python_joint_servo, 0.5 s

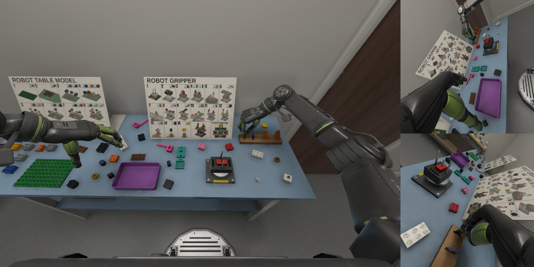R joints 66 36 -62 57 102 -80 -77, 562 -221 889, 1 0 -100, 0 100 0, 0, tips 15 40 125, 24 53 126, 6 54 125, -9 41 58, -21 39 53. L joints 79 96 -71 129 108 -61 -20, 338 304 1039, 0 0 -100, -63 77 1, 96, tips 15 12 123, 21 -106 124, 4 -106 125, -13 -107 122, -28 -104 102. Torso joints 435. Base. Head 0 49. Camera 101 1 1401, 66 0 -75, 0 -100 0
right.servo_j([1.146, 0.629, -1.077, 1.002, 1.785, -1.395, -1.340])
right.gripper.move(0.000)
right.move_thumb(0.015, 0.040, 0.125)
right.move_index(0.024, 0.053, 0.126)
right.move_middle(0.006, 0.054, 0.125)
right.move_ring(-0.009, 0.041, 0.058)
right.move_little(-0.021, 0.039, 0.053)
left.servo_j([1.386, 1.674, -1.235, 2.250, 1.883, -1.066, -0.342])
left.gripper.move(0.096)
left.move_thumb(0.015, 0.012, 0.123)
left.move_index(0.021, -0.106, 0.124)
left.move_middle(0.004, -0.106, 0.125)
left.move_ring(-0.013, -0.107, 0.122)
left.move_little(-0.028, -0.104, 0.102)
torso.move(0.435)
base.move(0.000, 0.000, 0.000)
head.move(0.000, 0.851)

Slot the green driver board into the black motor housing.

right.servo_j([1.270, 0.717, -1.065, 1.297, 1.825, -1.465, -1.050])
right.move_thumb(0.016, 0.052, 0.120)
right.move_index(0.023, 0.047, 0.124)
right.move_middle(0.006, 0.050, 0.123)
right.move_ring(-0.010, 0.041, 0.057)
right.move_little(-0.021, 0.040, 0.052)
left.servo_j([1.388, 1.673, -1.233, 2.249, 1.884, -1.069, -0.341])
torso.move(0.434)
head.move(-0.002, 0.850)
